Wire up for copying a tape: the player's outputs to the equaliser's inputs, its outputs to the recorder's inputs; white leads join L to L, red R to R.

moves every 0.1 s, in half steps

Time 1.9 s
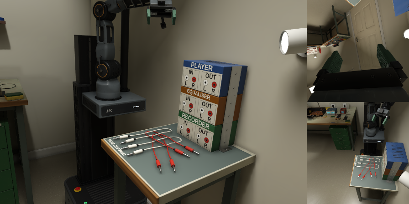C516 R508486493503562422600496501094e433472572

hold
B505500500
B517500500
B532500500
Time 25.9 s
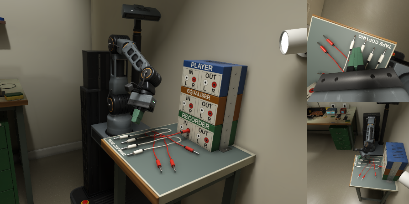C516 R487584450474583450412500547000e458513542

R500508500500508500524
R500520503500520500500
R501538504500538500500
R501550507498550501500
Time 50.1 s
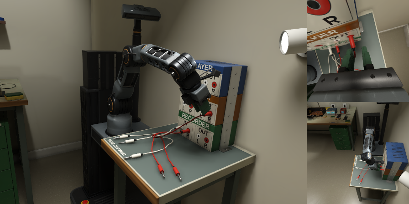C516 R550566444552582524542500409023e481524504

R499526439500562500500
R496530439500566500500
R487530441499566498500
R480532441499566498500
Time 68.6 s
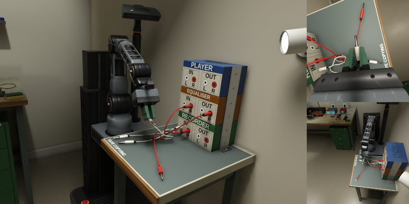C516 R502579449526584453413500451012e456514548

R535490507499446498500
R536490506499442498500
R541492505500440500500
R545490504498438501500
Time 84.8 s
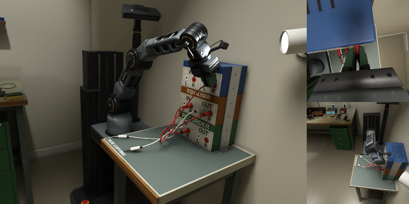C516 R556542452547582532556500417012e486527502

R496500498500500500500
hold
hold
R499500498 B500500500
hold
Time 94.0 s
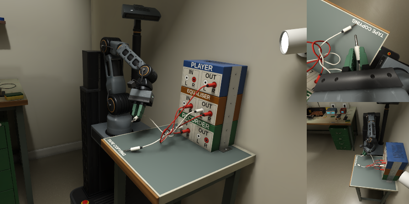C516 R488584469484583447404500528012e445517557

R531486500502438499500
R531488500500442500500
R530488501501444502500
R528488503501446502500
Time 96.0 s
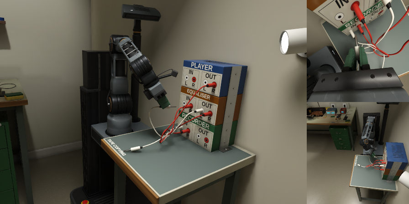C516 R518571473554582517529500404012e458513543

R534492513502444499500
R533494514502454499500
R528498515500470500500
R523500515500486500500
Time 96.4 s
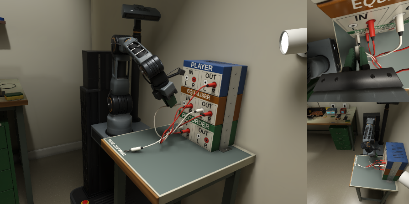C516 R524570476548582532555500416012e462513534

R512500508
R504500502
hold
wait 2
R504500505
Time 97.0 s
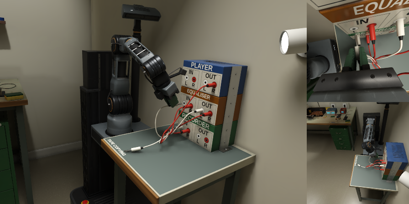C516 R526570477547582533556500417012e462513534

R509498508500498500500
R515498511
R517498512
R515500511
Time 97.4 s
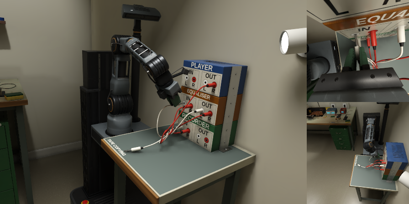C516 R529570480547582533557500418012e462513534

R511500507
R505500503
hold
hold
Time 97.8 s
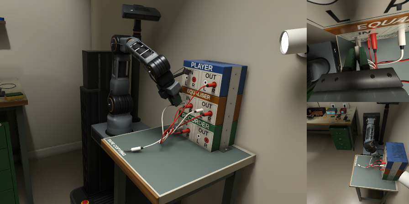C516 R530570480547582533557500418012e462513535

hold
hold
hold
hold
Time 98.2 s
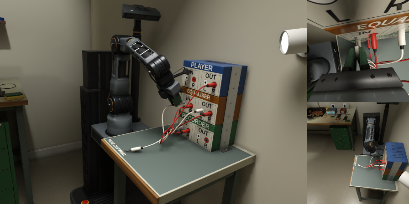C516 R530570480547582533557500418012e462513535

R509498505
R517498512
R521500516
R521500516
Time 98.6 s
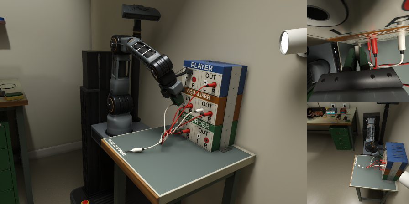C516 R533570482547582532557500418012e462513535

R520500515
R523500515
R524500516
R519500513
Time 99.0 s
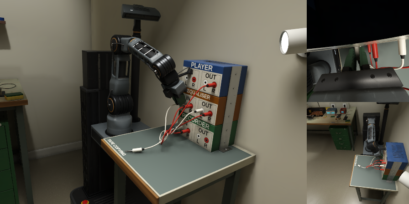C516 R535570484546583532557500418012e463513535

hold
hold
R507500505
R501500502500500500500
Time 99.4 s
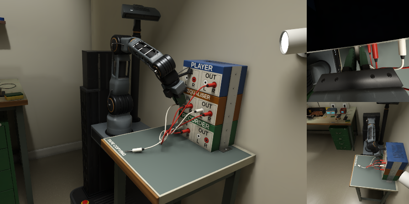C516 R535570484546583532557500418012e463513535

R498500501
R497500500
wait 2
R497500500500500500511
hold
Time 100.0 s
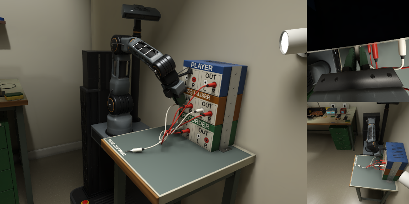C516 R535570484546583532557500418012e462513535

hold
hold
hold
hold
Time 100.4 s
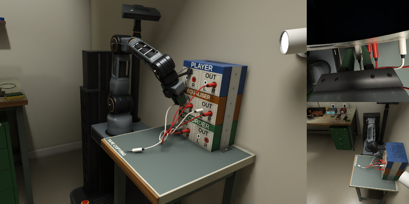C516 R535570484546583532556500417023e462513535

R496494498500498500506
R488482492
R464476485500504500500
R436478486500510500500
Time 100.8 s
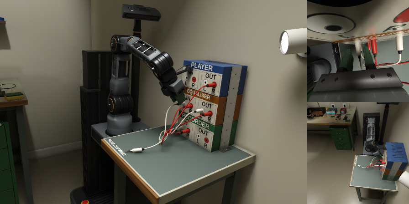C516 R533568482546583532557500418029e461513536

R411496493500514500500
R396522503500520500500
R392542499500522500500
R391550484500520503500
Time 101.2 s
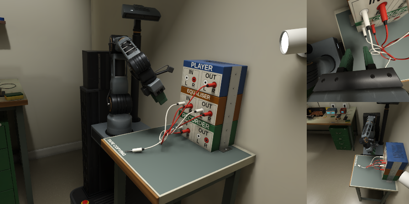C516 R510570481551582525544500410029e457514547

R397552463501518504500
R401552447498514504500
R411552431498512504500
R427554415498514504500
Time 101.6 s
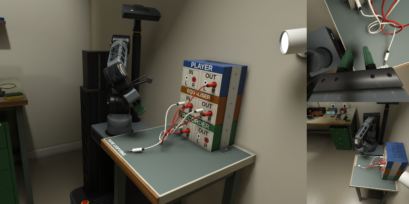C516 R489581471552583519534500406029e460513542

R459552404500516503500
R498550398500518500500
R526546403499516498500
R536540421499514498500
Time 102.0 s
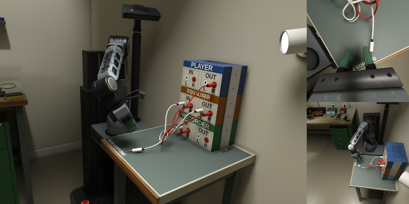C516 R487591450554583513523500403029e460515522

R528534446499510498500
R517528470
R510518487
R503508495500502500500
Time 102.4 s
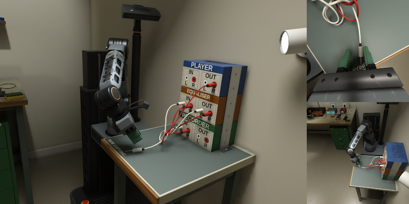C516 R491597443555583510519500402029e461517513

hold
hold
hold
hold
R502504499499504506500
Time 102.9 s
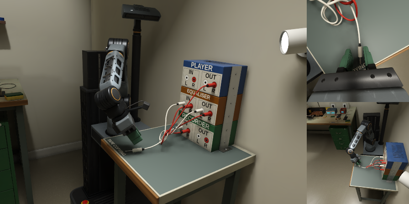C516 R491598442555583510517500402029e461517513

R502508499497508513500
R503518497496514527500
R507528496495518535500
R513538497498516525500
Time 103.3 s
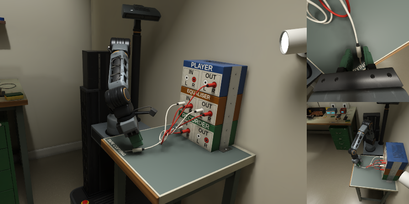C516 R492602442538592503507500400029e463517515

R516540500497508513500
R510532500499502506500
R506520501
R502510499
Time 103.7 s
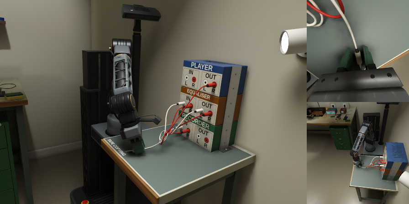C516 R494609442535594502505500400029e464518513

R500506500
hold
hold
hold
R500500500500500500470
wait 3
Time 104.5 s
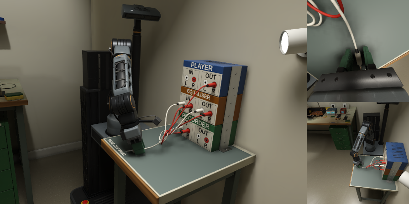C516 R494609442535594502505500400029e464518512

hold
hold
hold
hold
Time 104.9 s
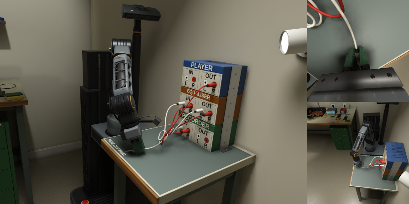C516 R494609442535594502505500400012e464518512

hold
hold
R497488500500504500500
R491474502500510500500
R472468507500526500500
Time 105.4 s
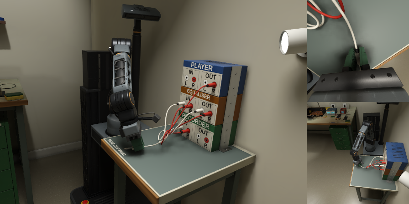C516 R493606442535594500501500400012e464517514

R451474512500544500500
R433484514500554500500
R426494512500558500500
R421500508500558500500
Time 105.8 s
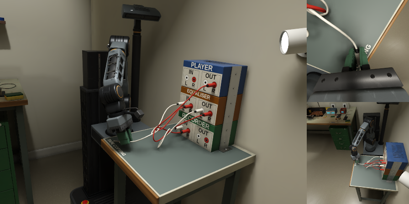C516 R478603445532593486460500408012e461514525

R417500506500556500500
R416500505500554500500
R421502508501554502500
R457502523501550502500
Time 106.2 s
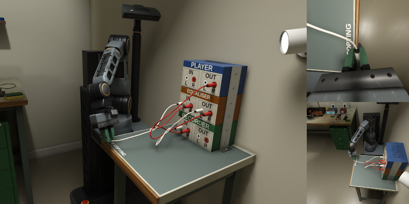C516 R461603447524594474427500432012e459514531

R499504540498546501500
R540504548498534501500
R565502547500520500500
R577504543502510499500
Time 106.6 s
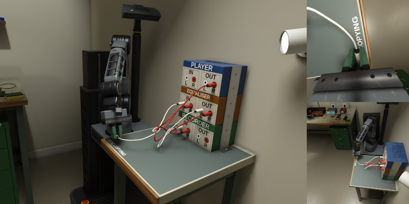C516 R471603456517593469414499449012e460513544

R579506541502506499500
R577508543502506499500
R577508543502508499500
R574510542502508499500
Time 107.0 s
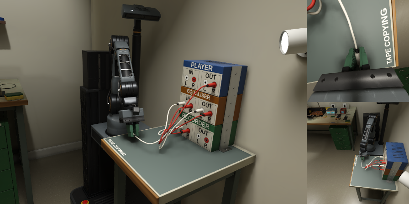C516 R487605465515594468411499455012e457514550

R573514541502506499500
R563514536500506497500
R551514530
R535510520502504499500
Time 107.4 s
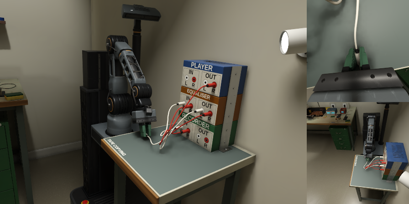C516 R499608473515593468409500458012e454514549

R522506511
R509502505
hold
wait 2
R500500500500500500511
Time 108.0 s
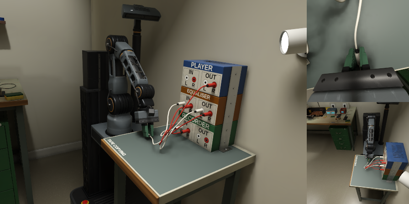C516 R501609474514594468409500459012e454514547

hold
hold
hold
hold
hold
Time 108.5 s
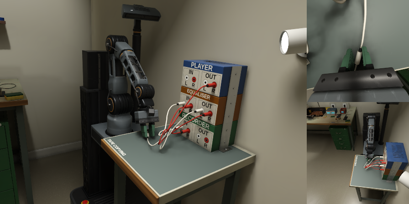C516 R501609474514594468409500459023e454514547

R500490500
R500474500
R500444500
R500410500
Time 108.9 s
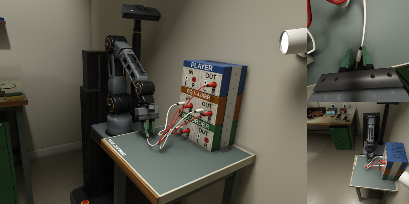C516 R501605474514594468409500459023e451515551

R500390500500494500500
R500390500498484501500
R500416500498470501500
R501454502499456498500
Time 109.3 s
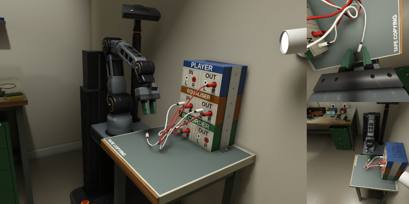C516 R501581474518593469414499448023e446517559

R501486502497448497500
R498502501496444498500
R497510503497442500500
R498514504499442498500
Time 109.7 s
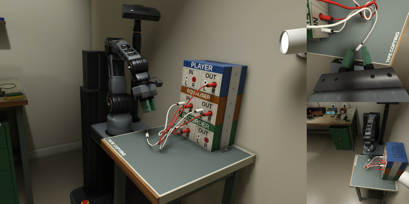C516 R501580474531592478442500419023e449517561

R497514503497442497500
R494514502497442497500
R491514502499440496500
R487514500499438496500
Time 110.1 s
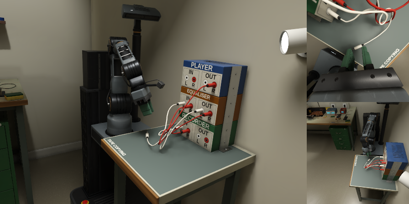C516 R500583475541591492482500402023e454516557

R483514498499438496500
R479514497501438494500
R475514495501436494500
R475514495502434493500
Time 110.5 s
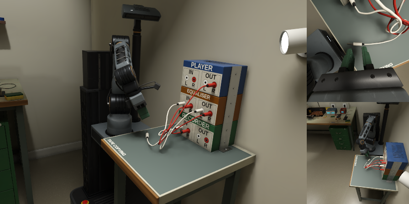C516 R495586474544589513528500404023e458514547

R479512497503432495500
R488510495503432495500
R497508497505430496500
R506506498505430496500
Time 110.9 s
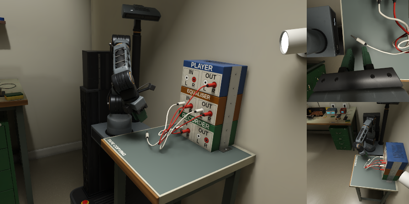C516 R492588474535587536571500430023e461513534

R513504500505430496500
R518504500506430498500
R523506499507430499500
R524512498507430499500
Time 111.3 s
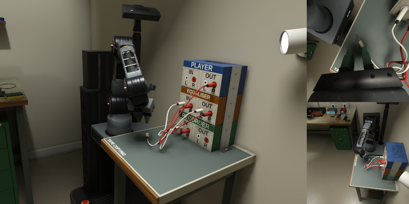C516 R496589473513584553597501475023e465515522

R522522498504436499500
R519536497504448499500
R513540497503464500500
R506536498500482500500
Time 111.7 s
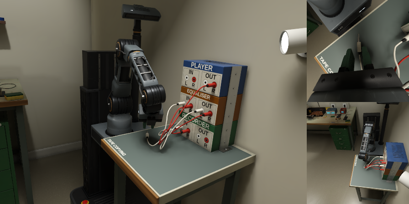C516 R500595473491582557599500515023e472518514

R502524499500494500500
hold
hold
hold
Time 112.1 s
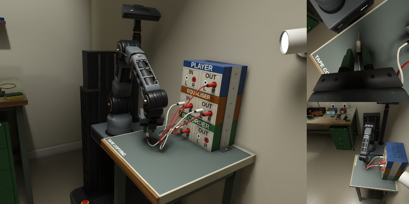C516 R500598473489582557598500518023e473519513

R500500500
hold
hold
R498516510500512500500
R496532517500522500500
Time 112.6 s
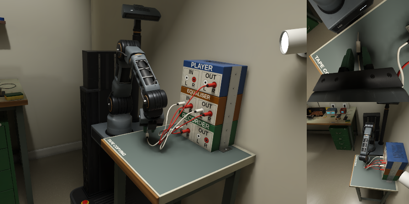C516 R500600474491582557599500514023e472519513

R496542514500522500500
R498542510500516500500
R498530507
R498514504
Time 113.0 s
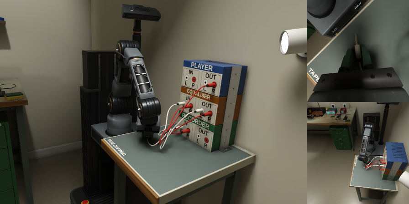C516 R499608476498582558600501502023e472519511

R500504500
hold
hold
hold
hold
R500504500500500500476
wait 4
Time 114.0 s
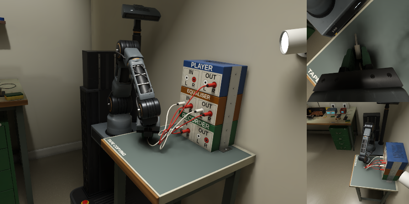C516 R499608476498582557600500502017e472519511

hold
hold
hold
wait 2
R491492495
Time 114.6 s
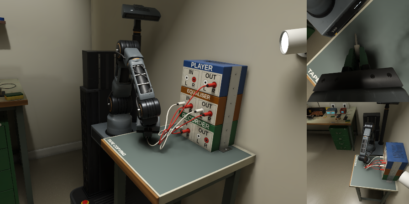C516 R499608476498582557600500502012e472519511

R477478485
R459454469500502500500
R450432456500506500500
R468414446503520500500
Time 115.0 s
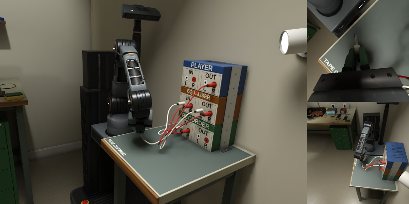C516 R491597469501582557600500498012e469518513

R497406443507536499500
R520406442507546499500
R534406443506548498500
R546406446502546499500
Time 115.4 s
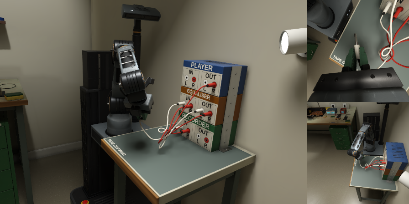C516 R495576456521579557594500466012e467519509

R556406451498544501500
R566410464497542503500
R577416477496540501500
R592422491497540500500
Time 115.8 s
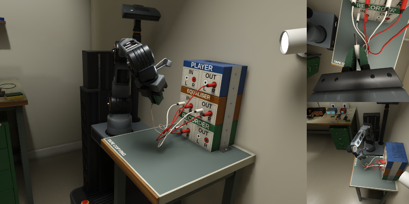C516 R510557449535582546580500439012e469520507

R598428502499538498500
R601436509499536498500
R599442516500532500500
R590456521502526499500
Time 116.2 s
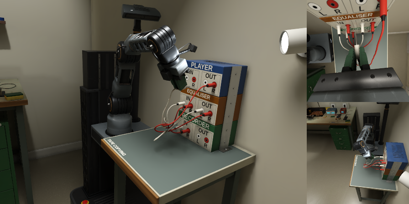C516 R528545451544582537564500423012e473520509

R575470521500518497500
R551484518499510498500
R530494514
R514498507500502500500
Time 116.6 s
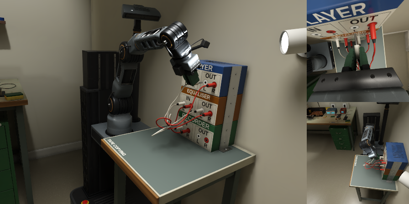C516 R541541455547582533557500418012e476520510

hold
hold
R500500500
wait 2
R505500503
R511500504
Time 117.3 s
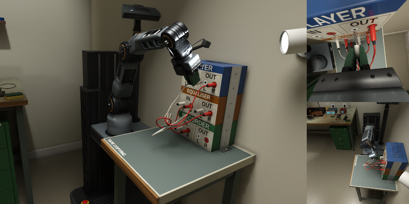C516 R542541455547582533557500418012e476520510

R515500508
R515500508
R513500510
R511500507
